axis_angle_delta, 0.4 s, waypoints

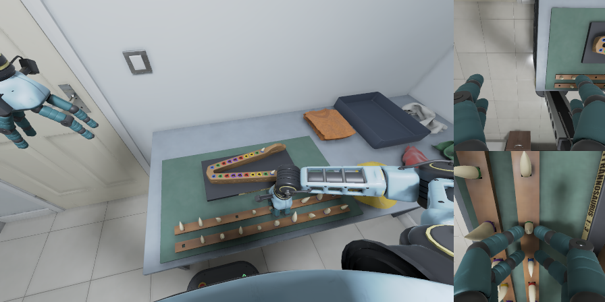R 321 -253 52, 0 -7 -100, 100 -3 0, 11, tips 19 -14 130, 19 14 130, -19 14 130, -19 -14 130. L 469 301 430, 0 0 -100, 0 -100 0, 112, tips 19 66 131, 19 -66 131, -19 -66 131, -19 66 131. Base. Head -12 52. Camera 127 -16 708, 60 -13 -79, -21 -98 0

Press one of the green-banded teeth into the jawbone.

right position: 0.0 0.0 -0.5; rotation: 0.55 -0.83 0.07 0.1; thumb: 0.0 0.0 0.1; index: 0.0 0.0 0.1; middle: 0.0 -0.5 0.1; ring: 0.0 0.5 0.1
left position: 0.0 0.0 0.0; rotation: -0.29 0.95 0.07 0.1
base: 0.0 0.0 0.0
